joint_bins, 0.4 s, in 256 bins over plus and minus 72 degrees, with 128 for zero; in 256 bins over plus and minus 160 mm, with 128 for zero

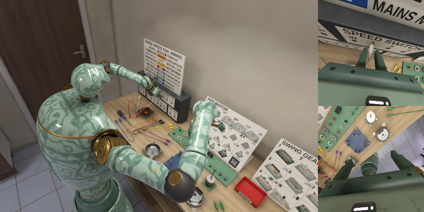R joints 151 73 -123 109 -117 129 -164, 402 -402 310, 0 1 -100, -47 -88 -1, 110. L joints 109 34 -111 93 77 -65 91, 659 181 171, 64 -1 -77, 0 -100 1, 22. Torso joints 307. Base. Camera -72 -697 932, 51 61 -60, 79 -62 4

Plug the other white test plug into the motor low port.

128 128 128 128 128 128 128 255 138 143 124 153 131 109 154 16 128 128 128 128
